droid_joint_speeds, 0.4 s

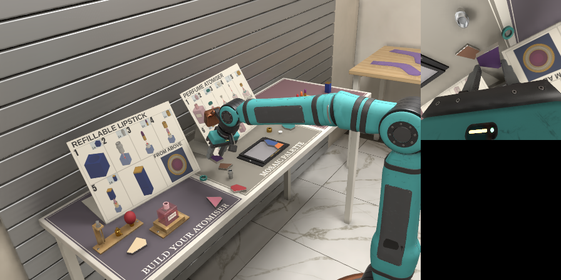R joints 10 -4 107 1 48 20, 704 -109 958, 47 -7 -88, 47 86 19, 45. Camera 41 966 1701, 47 -75 -47, -87 -48 -10

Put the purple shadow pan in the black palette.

[0.24, 0.01, -0.04, -0.15, 0.16, 0.86, 0.67]
